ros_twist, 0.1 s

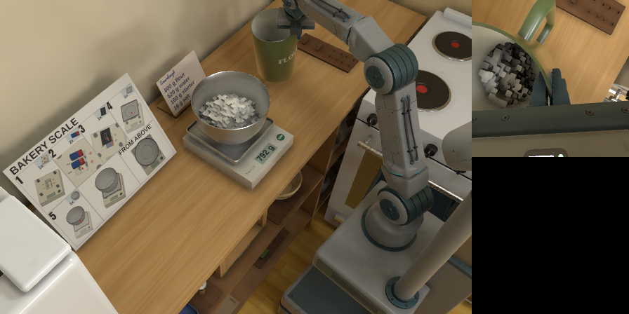R 615 -194 226, 15 -33 -93, -80 -59 8, 6. Camera -37 769 1182, 40 -42 -82, -73 -69 0

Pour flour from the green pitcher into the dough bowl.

twist: {linear: {x: -0.004, y: -0.043, z: -0.121}, angular: {x: 0.37, y: -0.24, z: -0.48}}
gripper: {position: 0.000}
